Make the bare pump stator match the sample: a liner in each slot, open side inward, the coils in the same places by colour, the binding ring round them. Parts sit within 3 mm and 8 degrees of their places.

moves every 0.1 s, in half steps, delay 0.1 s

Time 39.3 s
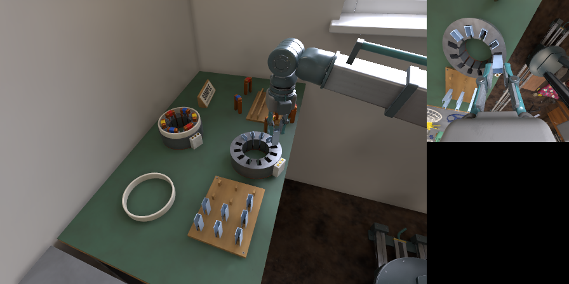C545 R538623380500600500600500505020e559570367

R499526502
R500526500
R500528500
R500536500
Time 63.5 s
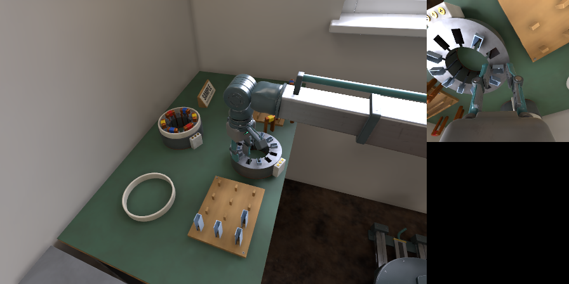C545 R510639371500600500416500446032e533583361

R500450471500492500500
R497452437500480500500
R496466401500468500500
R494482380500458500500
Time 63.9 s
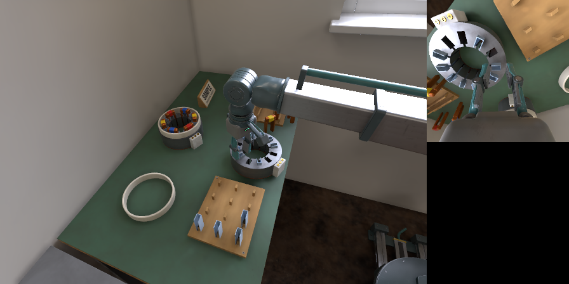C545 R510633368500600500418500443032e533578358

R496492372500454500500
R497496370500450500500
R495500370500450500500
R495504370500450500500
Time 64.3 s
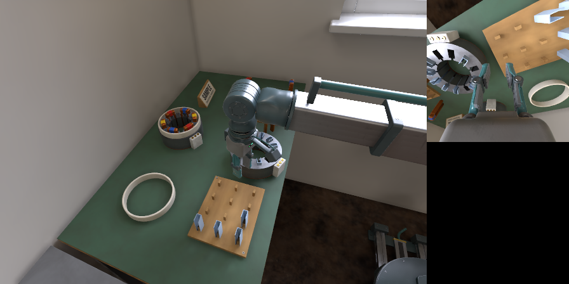C545 R509631348500600500434500425032e533576340

R495510374500454500500
R495518378498460499500
R497528403498472499500
R498536437
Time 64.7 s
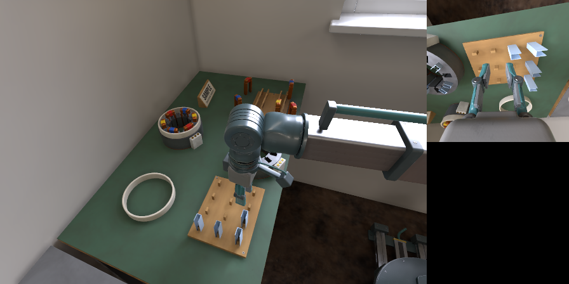C545 R508632327500600501456501410032e533577322

R498536471
hold
R499512497
hold
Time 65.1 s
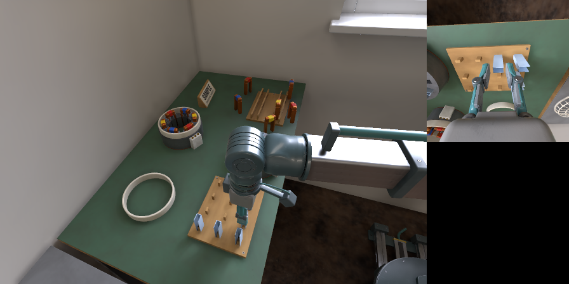C545 R508637319500600500462500407032e532581315

hold
R500500500500500500483
hold
hold
hold
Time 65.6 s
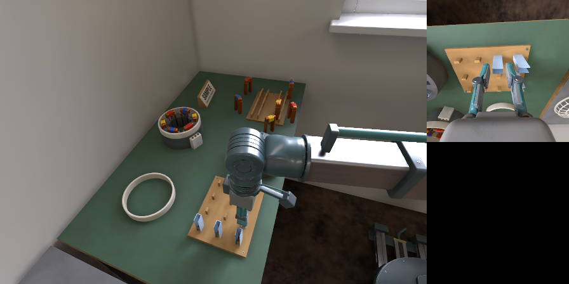C545 R508638319500600500462500407029e532582315

hold
hold
R500496500
R501478503
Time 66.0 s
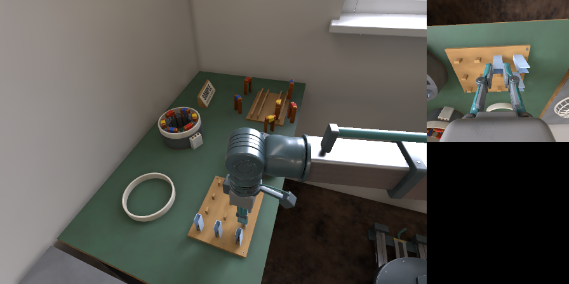C545 R508638319500600500462500407020e532582315

R500456504500506500500
R503442517500528500500
R504440529500556500500
R506452538500576500500
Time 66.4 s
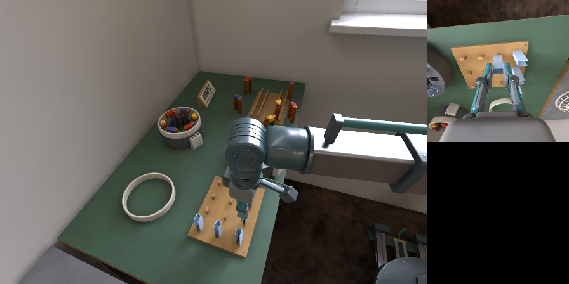C545 R508631321500600500455500411020e532577316

R506466538500588500500
R506478538500590500500
R506482540500592500500
R507486541500592500500
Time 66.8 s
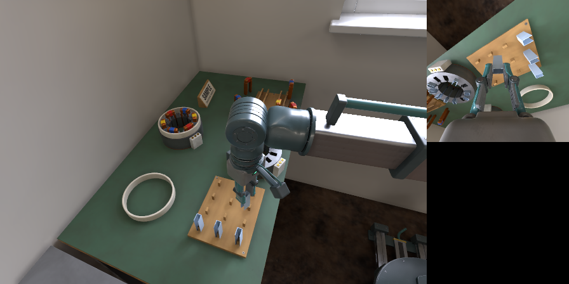C545 R509625327500600500419500441020e533571321

R507488541500592500500
R507492541501592498500
R507492541501592498500
R507494541503594499500
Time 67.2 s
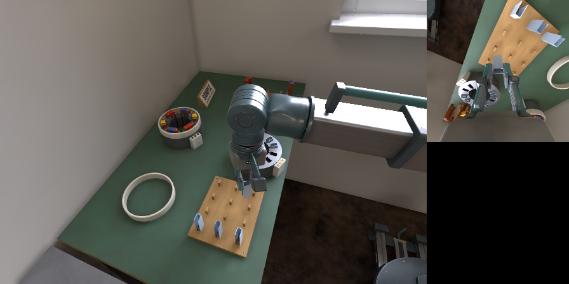C545 R510623334500600500401500489020e534570327

R507494543502594501500
R507494543502594501500
R507496543500592500500
R507496543500592500500
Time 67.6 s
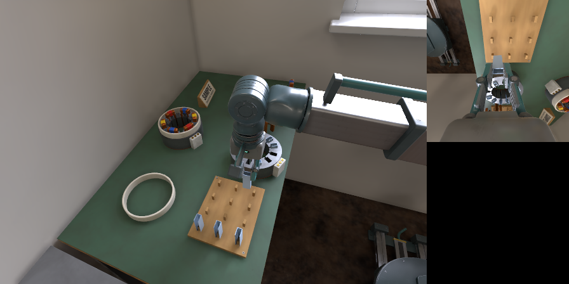C545 R511622340500600500408500540020e535569333

R507498543500592500500
R507498541500592500500
R507498541500592500500
R507498543500592500500
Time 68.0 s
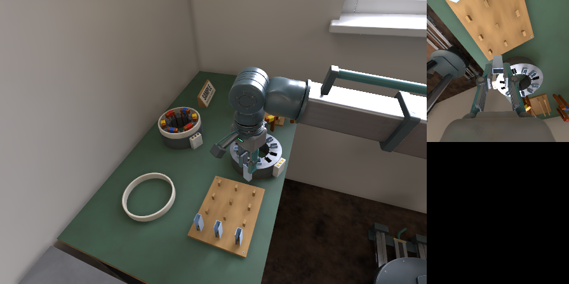C545 R512622347500600500440500580020e536568338

R507498543500592500500
R507500543500592500500
R507500543500594500500
R507500545500594500500
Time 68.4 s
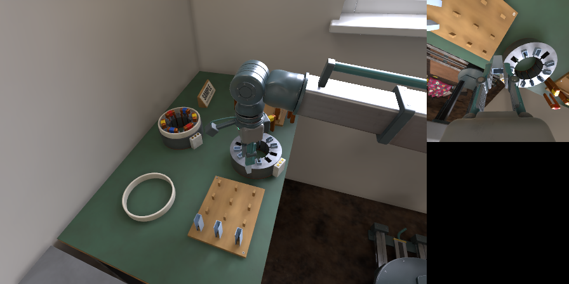C545 R514622354500600500487500599020e537568345

R508500548500590500500
R510504555500576500500
R510508555500560500500
R507508541500536500500
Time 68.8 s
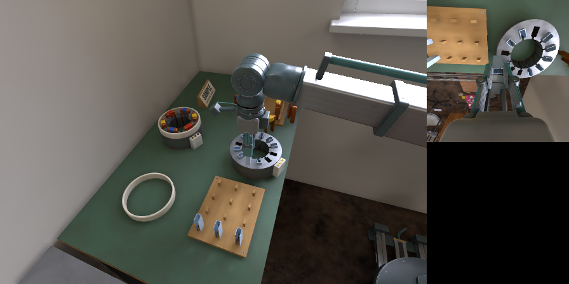C545 R515622362500600500535500594020e538568351

R504504524
R502502510502506501500
hold
R500500500
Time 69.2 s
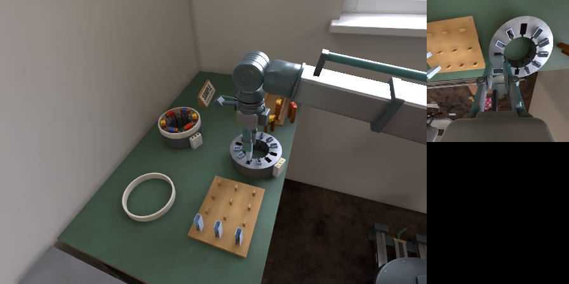C545 R516623366500600500545500589020e538569356

hold
R499506497
R498516499
R500524500
R500524500
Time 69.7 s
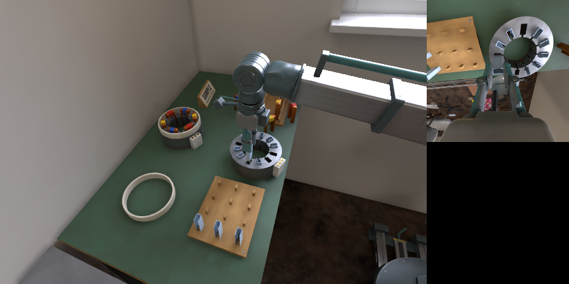C545 R516624366500600500545500589020e538570356

R500524500
R500524500
R500532500
R500540500
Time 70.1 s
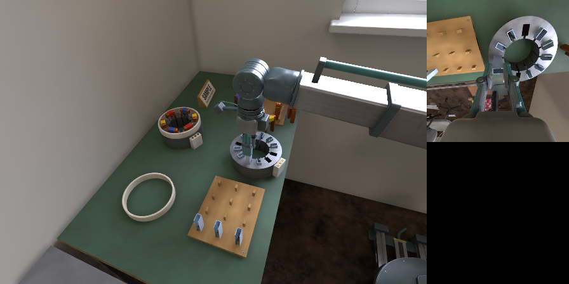C545 R516628366500600500545500589020e538573356

R500548500
R500552500
R500546500
R500534500
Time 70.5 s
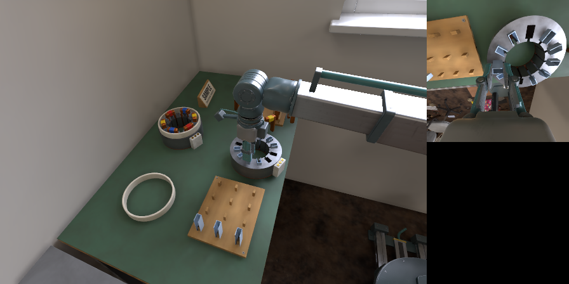C545 R516635366500600500545500589020e538579356

R500520500
hold
R500504500
hold
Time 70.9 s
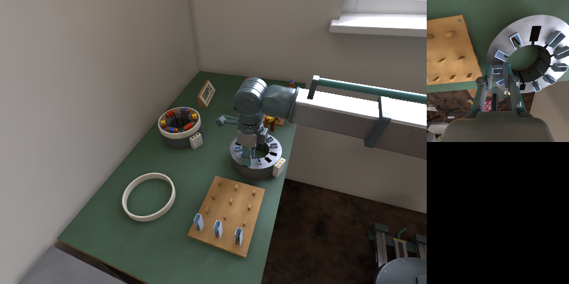C545 R516639366500600500545500589020e539583356

hold
R500502500498502499511
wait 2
R500502500500500500500
hold
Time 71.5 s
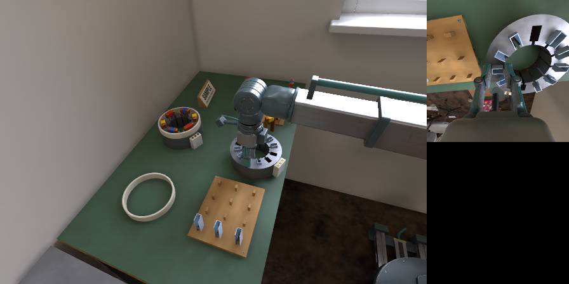C545 R516639366500600500546500589031e538583356

hold
R499488497
R497470496
R485456480
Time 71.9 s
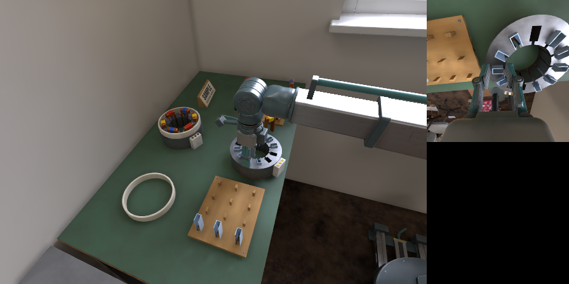C545 R516639366500600500546500589032e538583356

R466452455500498500500
R443462429500496500500
R427476411500494500500
R419486400500494500500
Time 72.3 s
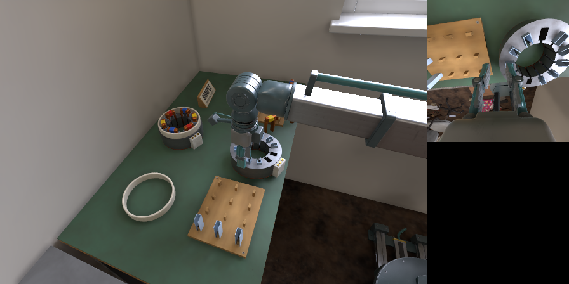C545 R510632359500600500545500590032e534577351

R417494395500494500500
R418498393500494500500
R416500392500494500500
R416502392500494500500
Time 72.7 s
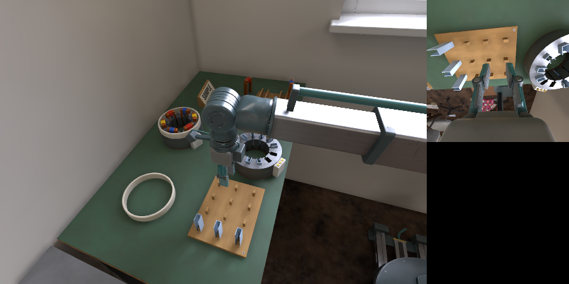C545 R496631342500600500542500591032e522576337

R416504392500494500500
R421510399498494499500
R430520410
R445530433
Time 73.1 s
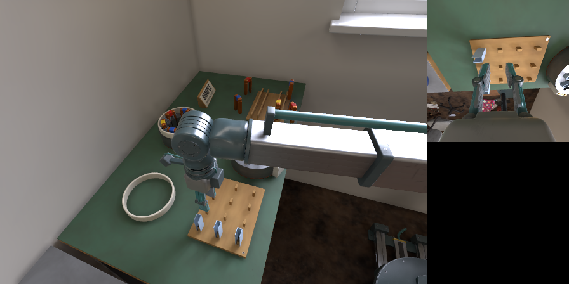C545 R483631325501600500539499592032e509576322

R467538458499498502500
R484534482
R496522494
hold
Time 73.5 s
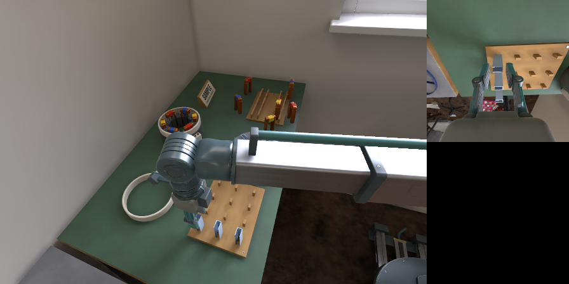C545 R477637318500600500538500593032e502581315

hold
hold
R500500500500500500483
hold
hold
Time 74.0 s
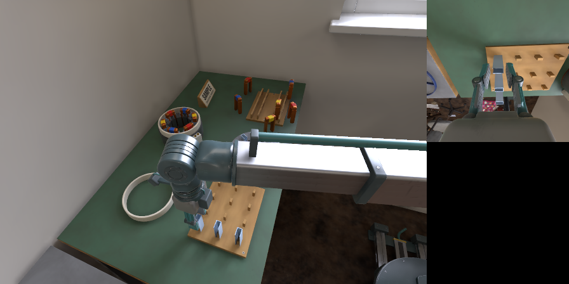C545 R478638318500600500538500593032e502582315

hold
hold
hold
R500496500
R501476503
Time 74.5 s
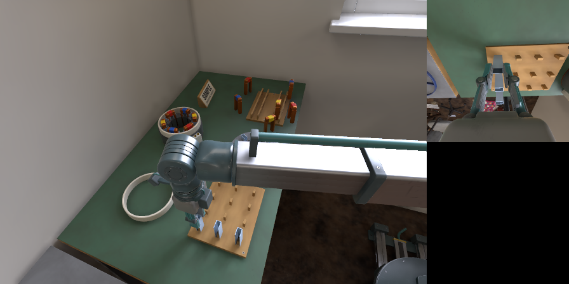C545 R478638318500600500538500593020e502582315

R503452508500496500500
R514428531500484500500
R528418562500466500500
R545428594500442500500
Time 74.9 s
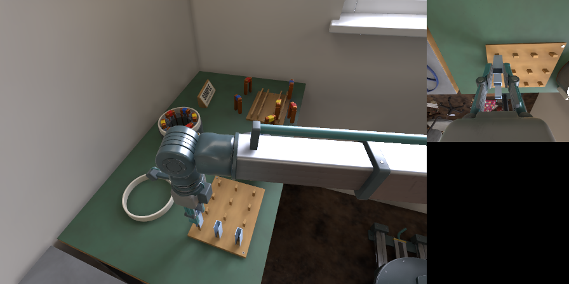C545 R478631319500600500535500594020e503576316

R554446616500422500500
R559468629501410498500
R563482635501406498500
R564492636501404498500
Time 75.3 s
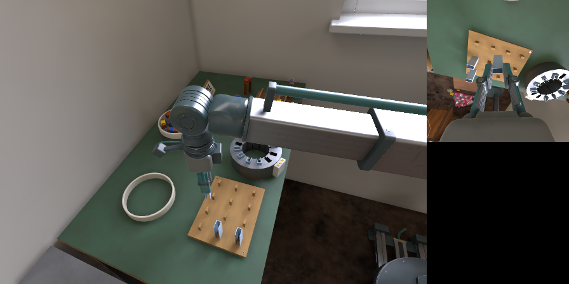C545 R486621336500600500499500600020e510567331

R564496636500404500500
R563498635500404500500
R562500637502404501500
R562504637502408501500
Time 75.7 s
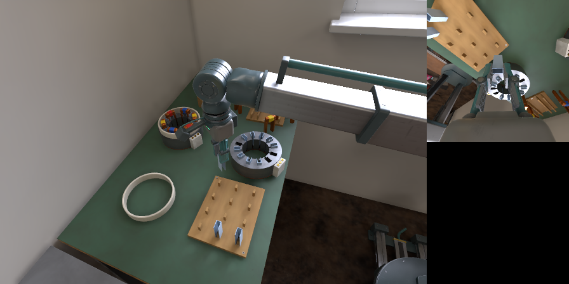C545 R496620358500600499448501585020e519567350

R562506633502418501500
R555512614500440500500
R542516590501462498500
R527514555
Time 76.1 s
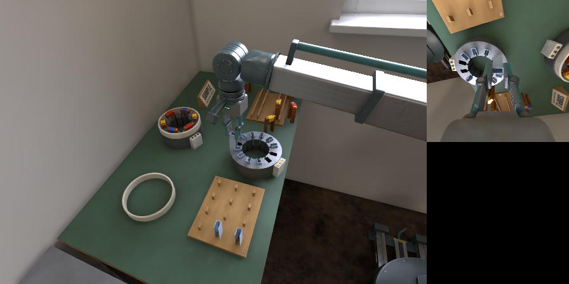C545 R506621379500600500415500553020e528567368

R513508528
hold
hold
hold
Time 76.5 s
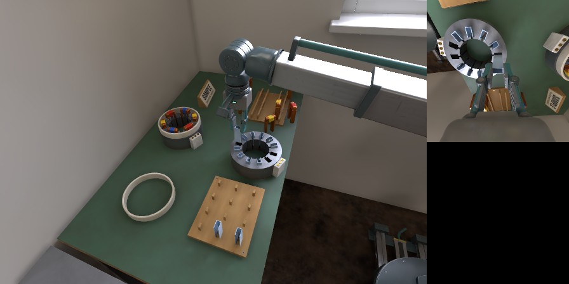C545 R509623386500600500411500546020e531569374

hold
R500510500
R500520500
R500524500
R500524500
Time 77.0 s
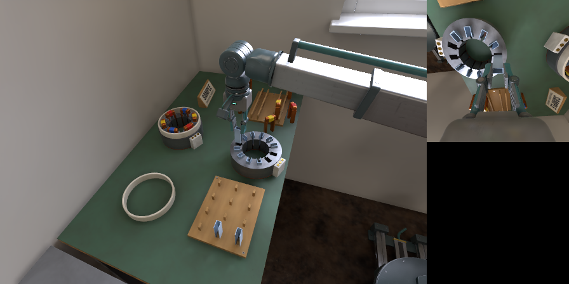C545 R509625386501600500411500546020e531570374

R501524498
R501528498
R500538500
R500544500
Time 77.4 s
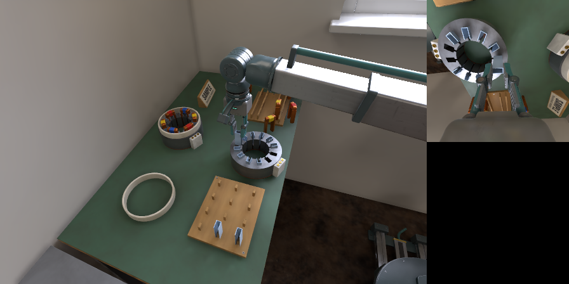C545 R509629386501600500411500546020e531573374

R500550500
R500548500
R500540500
R500528500
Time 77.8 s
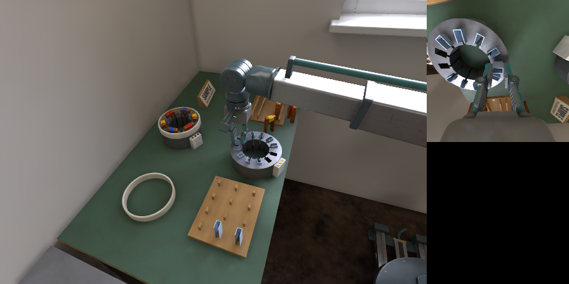C545 R509637386501600500411501546020e531580374

hold
R500506500
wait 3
R500502500500500500511
hold
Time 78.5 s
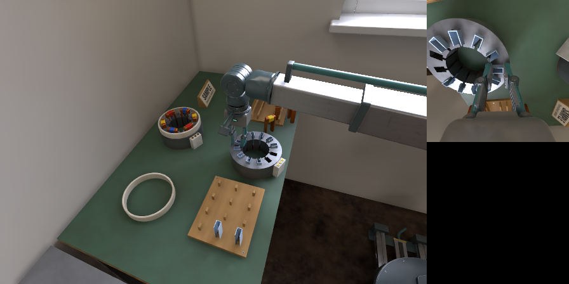C545 R509639386501600500411500546020e531583374

hold
hold
hold
hold
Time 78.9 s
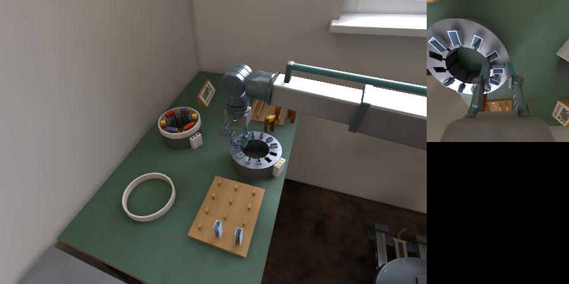C545 R509639386501600500411500546032e531583374

R498496499
R498474495500498500500
R496450485500494500500
R489438453499476502500
R479440417500456500500
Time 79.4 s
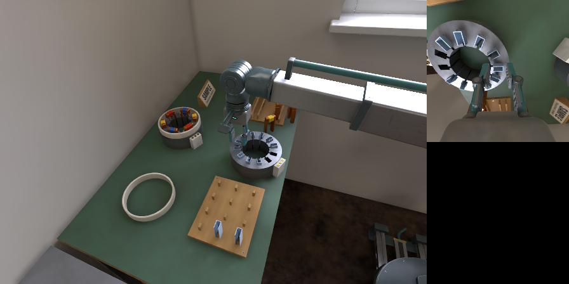C545 R509635385500600500410500544032e531580374

R471458387500434500500
R466474374500418500500
R468488370500408500500
R466496369500406500500
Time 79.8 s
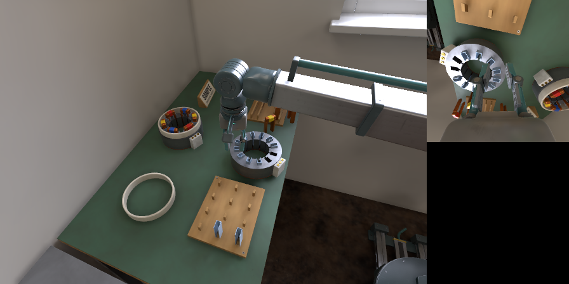C545 R504628368500600500400500510032e528573360

R466500369500404500500
R466500369498404499500
R468500370498404499500
R468500370498404499500
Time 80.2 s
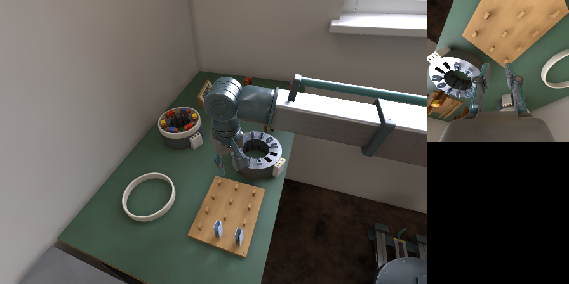C545 R499628347500600500410501457032e523573341

R467504368499404502500
R467510368499408502500
R468526375499422502500
R471540387498440499500
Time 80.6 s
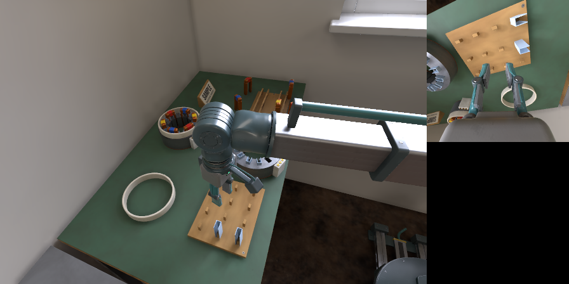C545 R494628325500600500443500418032e519573323

R480550420498462499500
R490550456
R497536483
hold
